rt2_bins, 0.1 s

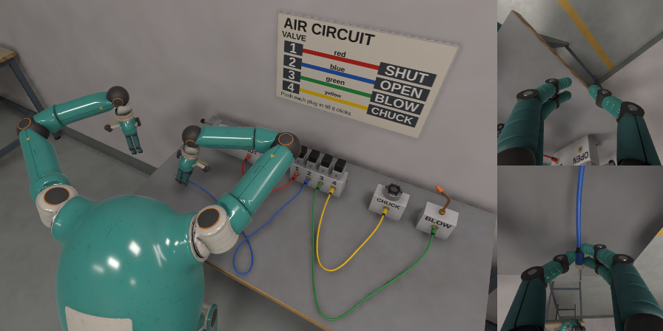R 374 -21 92, 3 29 -96, -98 18 3, 7, tips 0 -14 144, 12 9 146, -12 11 146. L 461 199 142, 0 0 -100, 90 44 0, 25, tips 0 21 145, 12 -20 147, -12 -20 146. Base. Camera -378 -442 1015, 67 16 -72, 19 -98 -4

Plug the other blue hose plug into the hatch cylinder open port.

0 136 126 128 127 128 99 255 128 128 128 128 128 128 128 128 128 128 128 128 128 128 128 205 128 128 128 128 128 128 128 128 128 128 128 128
